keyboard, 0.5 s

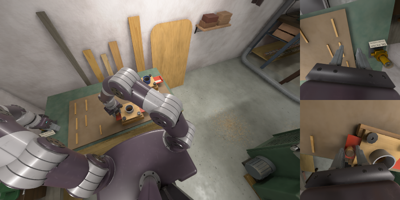R -246 682 317, -1 100 0, 69 0 73, 36. L -603 626 188, 0 100 1, -100 0 -1, 40. Base. Camera 1620, 0 84 54, 100 0 0

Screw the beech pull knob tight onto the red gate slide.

R> e35 x36
